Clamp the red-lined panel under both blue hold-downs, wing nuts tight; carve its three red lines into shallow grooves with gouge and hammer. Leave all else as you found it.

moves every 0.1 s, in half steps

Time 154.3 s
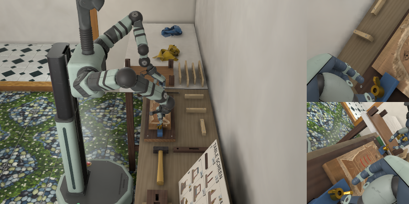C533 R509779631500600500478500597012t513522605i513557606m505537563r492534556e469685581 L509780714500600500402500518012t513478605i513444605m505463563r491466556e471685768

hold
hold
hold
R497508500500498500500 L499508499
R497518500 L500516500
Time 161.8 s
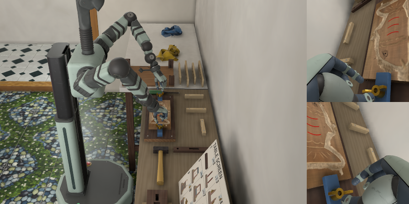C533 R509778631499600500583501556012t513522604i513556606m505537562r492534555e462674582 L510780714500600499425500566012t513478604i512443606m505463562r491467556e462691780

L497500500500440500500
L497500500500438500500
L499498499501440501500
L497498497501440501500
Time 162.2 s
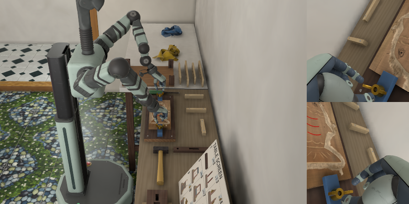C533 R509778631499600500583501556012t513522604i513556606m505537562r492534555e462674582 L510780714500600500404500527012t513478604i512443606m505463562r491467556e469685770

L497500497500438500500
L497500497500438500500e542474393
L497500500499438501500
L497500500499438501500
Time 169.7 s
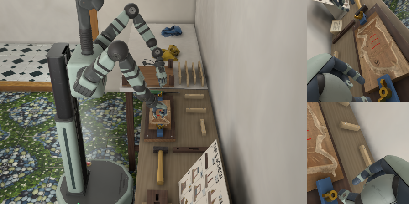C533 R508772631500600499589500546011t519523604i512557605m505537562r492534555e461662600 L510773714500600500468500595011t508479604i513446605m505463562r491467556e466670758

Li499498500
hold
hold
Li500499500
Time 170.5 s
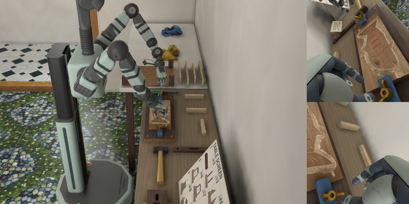C533 R509772631500600500589500546012t513522604i512557606m505537562r492534555e460662600 L510773714500600500468500595012t512478604i513443605m505463562r491467556e466670757

hold
R496498498
hold
Lt500502501i500497501m500500502
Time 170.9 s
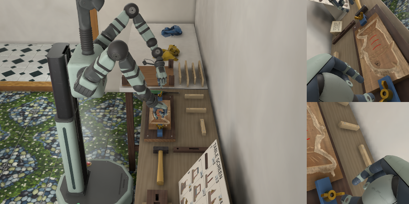C533 R509772631500600500589500546012t513522604i512557606m505537562r492534555e460662600 L510773713500600500468500595012t512478604i513443605m505463562r491467556e466670757

Lt500510502i500488502m499500512r500501506
Lt500521501i502478501m498486531r499496526
Lt500527498i503474498m497459538r498470544
Lt500523497i503482497m499451528r499448538
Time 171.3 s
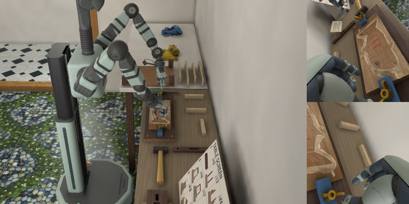C533 R509772631500600500589500546012t513522604i512557606m505537562r492534555e460662600 L510773713500600500468500595049t512497606i514422607m503449595r491462584e466670757

Li503489498m500462511r500454519
Lm501482501r498475503
Lm500493500r499487498
Lm500497500
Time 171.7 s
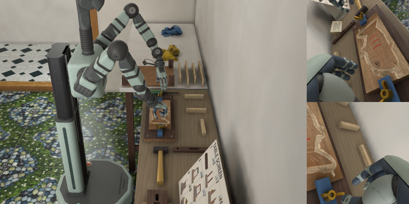C533 R509772631500600500589500546012t513522604i512557606m505537562r492534555e460662600 L510773713500600500468500595080t512511603i517411604m503411606r490415603e466670757

Rt499498501i500502501m500500502
Rt499490502i500511501m499500512r500499507
Rt499479502i501522501m498515532r499502525
Rt500474499i503524499m498542539r498526543
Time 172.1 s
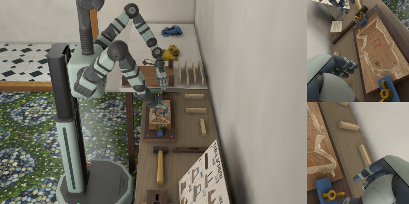C533 R509772631500600500589500546029t512512606i512569607m504538578r492532565e460662600 L510773713500600500468500595080t512511603i517411604m503410606r489410602e466670757

Rt501478497i503519498m499549528r497549538
Ri504511497m500532510r499548520
Rm500517500r500532503
Rm500508499r500515498
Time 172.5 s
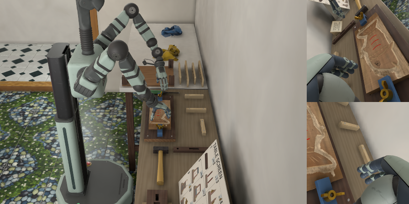C533 R509772631500600500589500546081t513491604i517586605m503584606r490583603e460662600 L510773713500600500468500595080t512511603i517411604m503410606r489410602e466670757

Ri501503499
hold
hold
Rr500501500 B500494500
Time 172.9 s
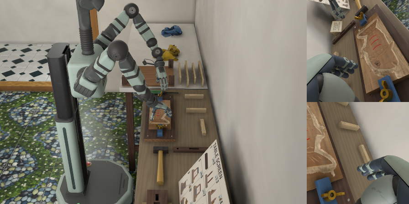C533 R509772631500600500589500546081t513490603i517587605m503590605r489589602e460662600 L510773713500600500468500595080t512511603i517411604m503410606r489410602e466670757

B499480500
R499500496 B499466501
R498502486503500500500 B499461501
B499466500
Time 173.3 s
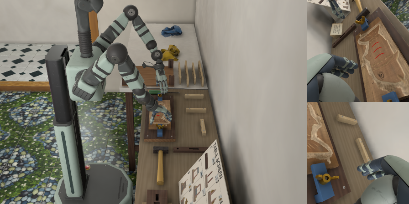C533 R508772619500600500589500546081t513490603i517587605m503590605r489590602e460662588 L509773702500600500468500595080t512511603i517411604m503410606r489410602e465670745

B499480500
hold
hold
hold
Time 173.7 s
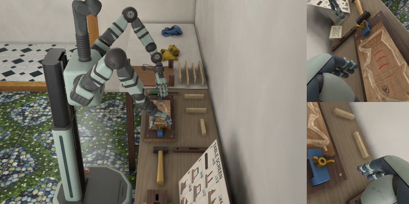C533 R508772614500600500589500546081t513490603i517587605m503590605r489590602e460662584 L509773697500600500468500595080t512511603i517411604m503410606r489410602e464670741

hold
hold
hold
hold
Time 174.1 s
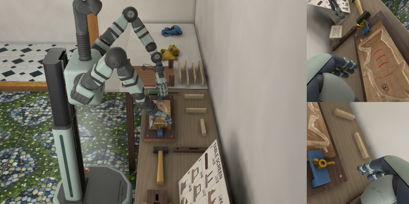C533 R508772613500600500589500546081t513490603i517587605m503590605r489590602e460662583 L509773696500600500468500595080t512511603i517411604m503410606r489410602e465670741

hold
hold
Ri500499500m500499500r500499500 L498500504i500502500m500501499
R498500494500494500500t500503501i500496501m500496500r500496500 L495500515500504500500t500496501i500507501m500504499r500504500
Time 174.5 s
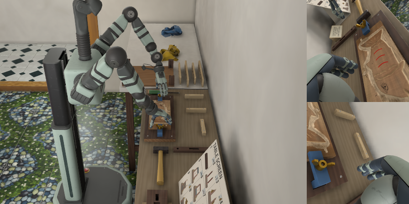C533 R508772614500600500589500546081t513490603i517587605m503590605r489590602e460662583 L509773697500600500468500595080t512511603i517411604m503410606r489410602e465670741

R498500489500484500500t500507501i500494500m500492500r500492500 L492500534500510500500t500493502i500510501m500507500r500507500
R498500483501474499500t500509501i500493499m500490500r500490500 L488500559500514500500t500490501i500511501m500509500r500510500
R497500479500466500500t499510500i500494499m500490500r500490500 L484502578500518500500t500489500i500511500m500510500r500510500
R499500474500456500500t499510500i500493499m500490500r500490500 L482504591500522500500t500489500i500505500m500511500r500511500
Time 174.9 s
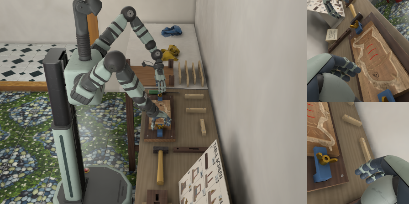C533 R508772611500600500579500561066t513499605i517577605m503579605r489579602e459664576 L507773709500600500477500597065t513500605i517425605m503421605r489421602e462671746

R499500469500448500500t500511500r500495500 L483506598500524500500t500495500i500504500m500505500r500505500
R499502463500442500500t500505500i500495500m500495500r500495500 L483506598501524499500t500496500m500505500r500505500
R498502462500440500500t500504500i500496500m500495500r500495500 L483512595501522499500t500497500m500501500
R498502462500438500500t500503500m500499500 L485532583500518500500t501486499i500507500m500504500r500502500
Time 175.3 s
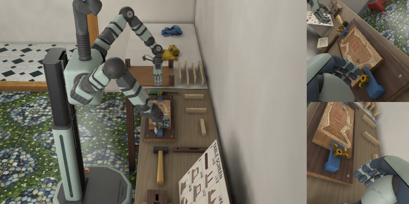C533 R508773603500600500547500588050t513508605i517570605m503571605r489571602e459669570 L504775730501600500495500600053t512494605i517429605m503428605r490428602e459674753

R499502463501438501500t501514499i500491500m500496500 L486552569500514500500t500499500i500501500m500502500
R499502463501438501500t500501500i500499500m500499500 L490562546t500502500
R498502462500438500500 L494562527
R496502463500438500500 L495552512
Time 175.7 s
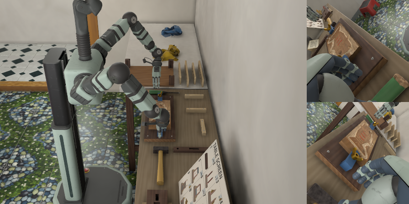C533 R509773595500600500502500600042t513513605i517567605m503568605r489569602e464674569 L502788741500600500501500600049t513491605i517430605m504429605r490429602e464684757

R496502463500438500500 L495536507
R498502462500438500500 L497518503
R498502462500440500500
R496502463500438500500
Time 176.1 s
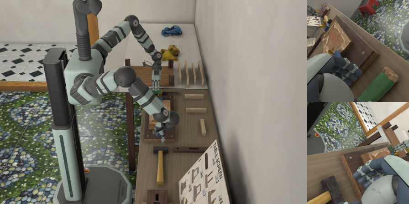C533 R509774587500600500457500590045t512511605i517568605m503569605r489569602e470680572 L502793742500600500501500600049t513492605i517430605m504429605r490429602e465688758

R496502463500438500500
R499502463500440500500
R499500463500440500500
R496500463500440500500
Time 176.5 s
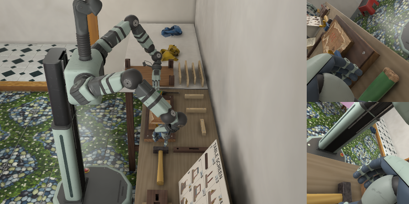C533 R509774579500600500421500561045t512511605i517568605m503569605r489569602e476685577 L502793742500600500501500600049t513492605i517430605m504429605r490429602e465688758

R498504464500442500500
R498518464500448500500
R499536466500458500500
R497556470500476500500
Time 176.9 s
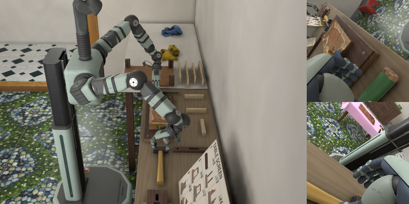C533 R509778572500600500404500527045t512511605i517568605m503569605r489569602e482692585 L502793742500600500501500600049t513492605i517430605m504429605r490429602e465688758

R497566476500492500500
R495558480
R497542484499500499500
R496522493
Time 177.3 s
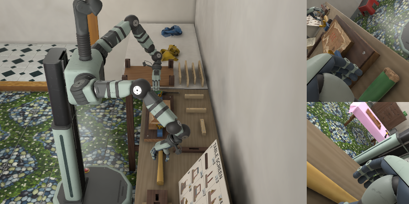C533 R509791567500600500403500523045t512511605i517568605m503569605r489569602e485702584 L502793742500600500501500600049t513492605i517430605m504429605r490429602e465688758

hold
hold
hold
R497508497 L499508499501502501500
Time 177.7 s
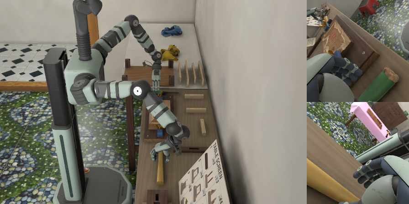C533 R509791567500600500403500523045t512511605i517568605m503569605r489569602e485702584 L502793742500600500501500600049t513492605i517430605m504429605r490429602e465688758

R498518494 L497516497
R499526496 L497524497
R499526499 L497526500
R497524500 L497524500
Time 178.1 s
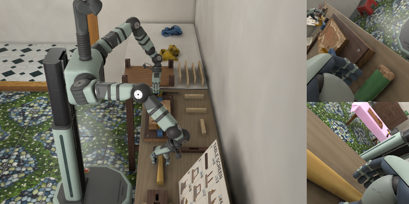C533 R509797566500600500403500523045t512511605i517568605m503569605r489569602e486707583 L501798742499600500502500600050t513492605i517430605m504429605r490429602e467692758

R496518501 L497518500
R496512498 L497512500
R496508498 L499506499
L499502499
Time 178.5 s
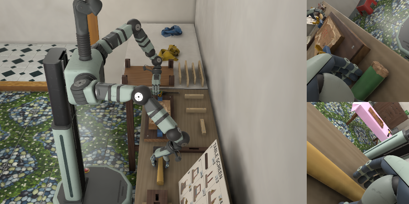C533 R509800566500600500403500523045t512511605i517568605m503569605r489569602e486709583 L501801742500600500502500600050t513492605i517430605m504429605r490429602e468694758

hold
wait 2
R497502500 L497500500
R497504500 L499504499
R497506500 L499506499
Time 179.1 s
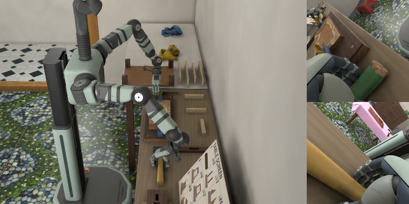C533 R509800567500600500403500523045t512511605i517568605m503569605r489569602e486710583 L501802742500600500502500600050t513492605i517430605m504429605r490429602e469695758

R499504499 L497504500
R497504500 L497504500
R497504500 L497506500
R499504501
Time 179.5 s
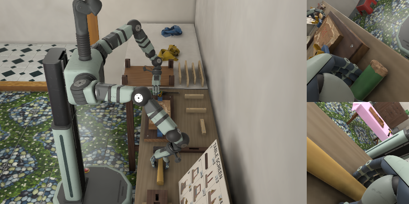C533 R509801566500600500403500523046t512510605i517568605m503569605r489569602e486710582 L502802742500600500502500600050t513492605i517430605m504430605r490429602e469696758

Li501499500m500499500
R499504501501500501500
hold
Rt500499500
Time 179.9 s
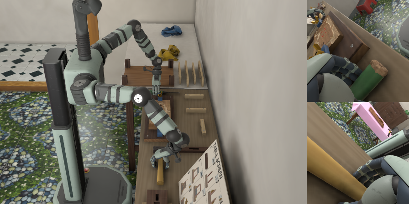C533 R509801566500600500403500523045t513511604i517568605m503569605r489569602e486711582 L502802742500600501502499600050t513492605i518430605m504429605r490429602e469696758

Rt500501500i500498500m500498500r500498500 Lt500498500i500501500m500501501r500502500
Rt500505500i500495500m500495500r500495500 Lt500495500i500505500m500505500r500505500
Rt500508500i500492500m500492500r500492500 Lt500491500i500509500m500508500r500508500
Rt500511500i500490500m500490500r500490500 Lt500488500i500511500m500512500r500510500
Rt500512500i500490500m500489500r500490500 Li500512500m500512500r500511500
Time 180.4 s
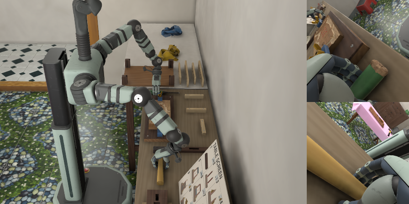C533 R510801566501600500403501523035t513514605i517560605m503561605r489562602e486711582 L502802742500600500502500600040t513489605i518436606m504437605r490437602e469696758

Rt500511500i500495500m500495500r500501500 Lt500489500i500512500m500511500r500511500
Rt500506499i500496500m500496500r500503500 Lt500489500m500505500r500505500
Rt500507499 Lt500488500i500508500m500505500r500506500
Rt501508498i500497499m500498499r500499500 Lt500494498i500506498m500502499r500506500
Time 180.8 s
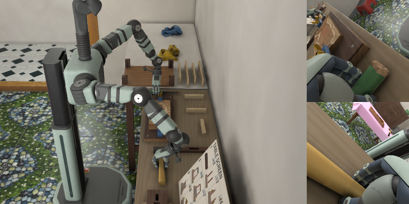C533 R510801566501600500403501523023t512519605i517554605m503555605r489562602e486711582 L502802742500600501502499600022t513481605i518446606m504446606r489446603e469695758

Rt502520494i500491497m500495498r500497499 Lt501483495i499509497m500506498r500504499
Rt503530489i500486495m500492497r500495499 Lt502472489i499515494m500508496r501506498
Rt503529489m500491497 Lt503469487i499515494m500508496r501506498
Rt503521492i499488495m500491497 Lt503468486i499517493m500510496
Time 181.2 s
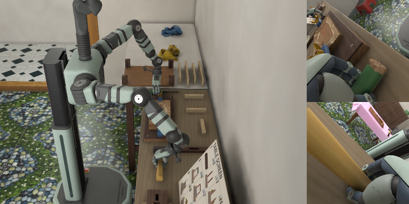C533 R509802566500600500403500523000t513539599i518545603m503549603r489557601e486711582 L502802742500600501502499600018t513479604i517448605m503448604r490449602e469695758

Rt500502500i499493498m500498500r500498500 Lt502469487
Rt500497502i500497499m500501501 Li500517494r500505498
Rt500495503i500498501m500502502
Rt500496503i500500501
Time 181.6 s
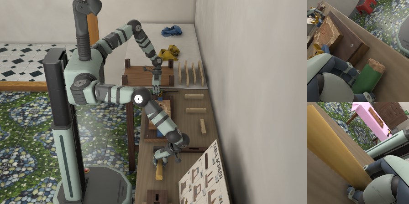C533 R509802566500600500403500523000t513535601i517545603m503547603r489556601e486711582 L502802742500600501502499600017t514478604i517448605m502449604r489450602e469696758

Rt500496502i500501501m500501501
Rr500501501
Rt500496502m500500501 L499498499500500503500
Rt500495502i500501501m500501501 L500498500499500514500
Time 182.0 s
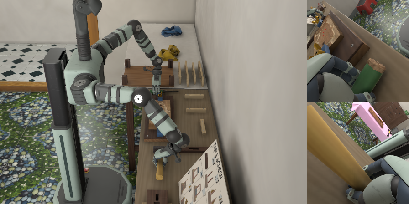C533 R509802566500600500403500523000t512534603i517546604m503547604r489556602e486711582 L502802742499600500502500600017t514478604i517448605m503449604r489450602e469696758

Rr500499500 L500498500501500526500
Ri500501501 L500496500501500531500t500470487
L501494499501500528500
R497504500t500496501 L499496499500500506500t499471488
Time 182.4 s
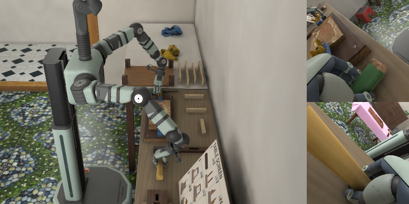C533 R509801567500600500403500523003t513532604i517547605m503548605r489556602e486711582 L502801742479598500502500600016t514477604i517447605m502449604r489451602e472700756

L496500498500500482500
Rt500496501 L493502498499500469500t500491498i500511496m501504500
L495504497499500466500t501496500i499510496m501503500
L496502498500500467500t501498500i499509497m500503500
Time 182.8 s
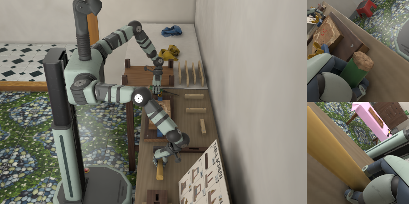C533 R509801567500600500403500523004t513531604i517547605m503548605r489556602e486711582 L502802742497600500502500600000t511461600i518458603m504457603r490454601e470697758

L496498498500500467500t501499500i499504499m500502500r500499501
L494498500499500466500t501501501i500502500m500501500
L494498500499500472500t500503502i500500501m500500501
L499500499500500494500t500504502i500499501m500499501
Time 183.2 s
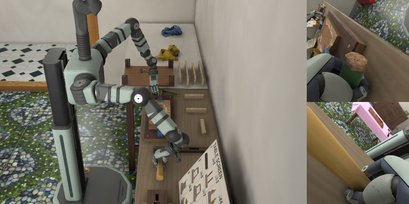C533 R509801567500600500403500523004t513531604i517547605m503548605r489556602e486711582 L501802742521598500502500600000t511465602i518458604m504457604r490453602e465693761

L501500499502500520500t501504502
L504502499501500531500t501502501
L503502497501500531500r500499500
L500500497502500520500t501501501i500498501m500500501
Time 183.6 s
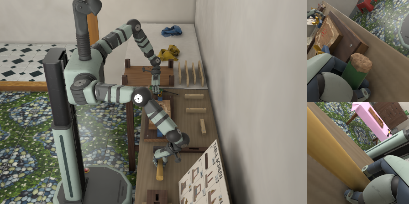C533 R509801567500600500403500523004t513531604i517547605m503548605r489556602e486711582 L502802742503600500502500600000t511469603i518457604m504456604r490453602e469695758

hold
Lt501502500
Lr500499500
L497502500t499506500i500503498m500504496r501509495
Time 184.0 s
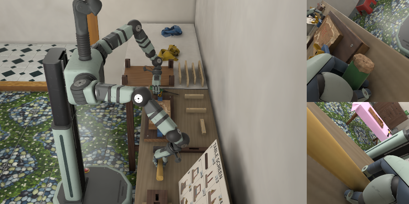C533 R509801567500600500403500523004t513531604i517547605m503548605r489556602e486711582 L502802742500600501502499600001t512470604i518456605m504457605r490452602e470695757

Lt498517500i500504498m501508495r501512494
Lt498519500r501511494
Lt498520500r501510493
Lt499516500i500501499r502510492
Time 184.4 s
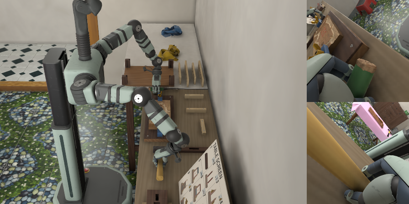C533 R509801567500600500403500523004t513531604i517547605m503548605r489556602e486711582 L502802742500600501502499600011t510485603i518459603m505464600r491464595e470696757

Lr501510492
Lt501501501r501508493
Lt502493501r501505495
hold
